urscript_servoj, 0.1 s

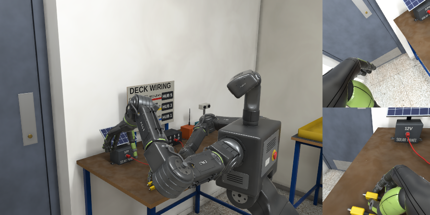R joints 84 14 -109 112 -159 67 -33, 447 112 15, 13 62 -77, 98 -21 0, 3, tips 16 34 123, 16 60 124, 6 45 64, -10 42 57, -22 41 52. L joints 26 98 11 119 97 -87 30, 361 391 282, -1 0 -100, -100 0 1, 96, tips 15 12 123, 21 -106 124, 4 -106 125, -13 -107 122, -28 -104 102. Torso joints 344. Base. Camera -366 1135 692, 58 -78 -23, -80 -60 0
servoj([1.4657, 0.2494, -1.8990, 1.9613, -2.7750, 1.1628, -0.5787]) # right
rq_move(246) # right
set_thumb([0.016, 0.034, 0.123]) # right
set_index([0.016, 0.060, 0.124]) # right
set_middle([0.006, 0.045, 0.064]) # right
set_ring([-0.010, 0.042, 0.057]) # right
set_little([-0.022, 0.041, 0.052]) # right
servoj([0.4496, 1.7127, 0.1981, 2.0733, 1.6938, -1.5112, 0.5241]) # left
rq_move(0) # left
set_thumb([0.015, 0.012, 0.123]) # left
set_index([0.021, -0.106, 0.124]) # left
set_middle([0.004, -0.106, 0.125]) # left
set_ring([-0.013, -0.107, 0.122]) # left
set_little([-0.028, -0.104, 0.102]) # left
set_torso([0.344])
set_base([0.000, 0.000, 0.0000])

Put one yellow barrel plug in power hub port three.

servoj([1.5296, 0.2549, -1.8722, 1.9977, -2.7075, 1.1846, -0.5861]) # right
rq_move(255) # right
set_thumb([0.016, 0.038, 0.122]) # right
set_index([0.016, 0.055, 0.123]) # right
set_little([-0.021, 0.041, 0.052]) # right
servoj([0.4543, 1.7068, 0.1948, 2.0763, 1.6891, -1.5150, 0.5256]) # left
set_torso([0.345])
set_base([0.000, 0.000, 0.0001])
